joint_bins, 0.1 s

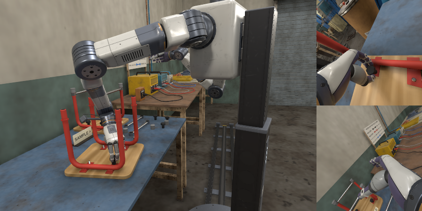R joints 14 23 -10 135 -9 -69 106, 569 -232 1190, 85 46 -25, 49 -86 11, 96, tips 15 -12 123, 21 106 124, 4 106 125, -13 107 122, -28 104 102. L joints 72 45 -120 87 91 -83 -162, 383 341 782, -1 0 -100, 90 -44 0, 28, tips 14 -24 124, 24 -67 126, 5 -68 126, -10 -41 56, -22 -41 52. Torso joints 781. Base. Camera -232 844 1201, 56 -79 -25, -82 -57 -4

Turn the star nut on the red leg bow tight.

128 128 128 128 128 128 128 255 128 128 128 128 128 128 128 128 128 128 128 128 128 128 128 125 130 133 123 136 129 138 100 129 130 128 128 124 128 128 125 128 128 128 130 128 128 129 128 128 128 128
